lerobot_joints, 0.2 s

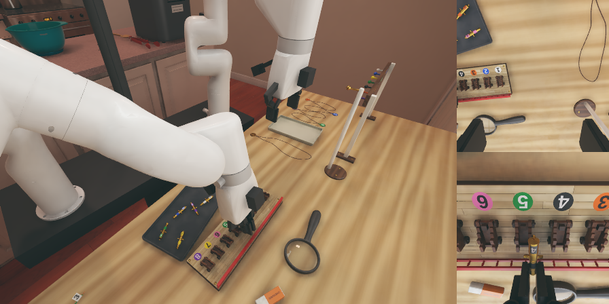R joints 161 -39 -121 116 -65 44 -108, 533 -25 65, 29 3 -96, -12 99 0, 6. L joints 39 -14 -19 125 -5 69 -157, 447 201 255, 0 0 -100, 0 100 0, 89. Camera 706 -270 545, -53 55 -65, 71 70 1
{"right_j1.pos": 160.5, "right_j2.pos": -39.3, "right_j3.pos": -120.8, "right_j4.pos": 115.8, "right_j5.pos": -65.1, "right_j6.pos": 43.8, "right_j7.pos": -108.3, "right_grip.pos": 7, "left_j1.pos": 39.0, "left_j2.pos": -13.9, "left_j3.pos": -18.7, "left_j4.pos": 124.5, "left_j5.pos": -4.8, "left_j6.pos": 68.8, "left_j7.pos": -157.4, "left_grip.pos": 100}

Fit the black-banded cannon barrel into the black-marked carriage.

{"right_j1.pos": 164.5, "right_j2.pos": -41.0, "right_j3.pos": -121.8, "right_j4.pos": 113.4, "right_j5.pos": -66.1, "right_j6.pos": 45.2, "right_j7.pos": -106.0, "right_grip.pos": 0, "left_j1.pos": 39.0, "left_j2.pos": -14.0, "left_j3.pos": -18.6, "left_j4.pos": 124.6, "left_j5.pos": -4.8, "left_j6.pos": 68.8, "left_j7.pos": -157.4, "left_grip.pos": 100}
